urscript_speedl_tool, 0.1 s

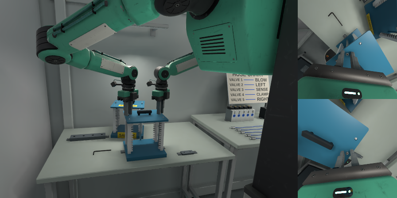R 71 274 918, 0 100 0, 57 0 82, 20. L -99 274 875, 0 100 0, 58 0 82, 20. Base. Camera 499, 1 22 98, 100 -3 0

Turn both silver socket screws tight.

speedl(in_tool([-0.002, -0.007, -0.007, 0.00, 0.00, 0.00]), a=5) # right
rq_move(209) # right
speedl(in_tool([-0.004, 0.005, -0.002, 0.00, 0.00, 0.00]), a=5) # left
rq_move(208) # left
set_base([0.000, 0.000, 0.00])
